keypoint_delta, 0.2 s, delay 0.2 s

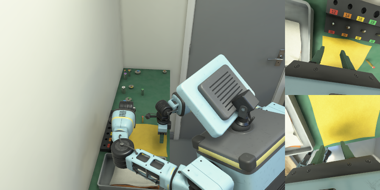R 105 1049 991, -1 100 -2, 9 2 100, 52. L -86 1050 1004, 0 100 1, 10 -1 99, 52. Base. Camera 1148, 0 60 80, 100 0 0

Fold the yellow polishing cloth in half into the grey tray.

R500500500 L500500500 B545454500
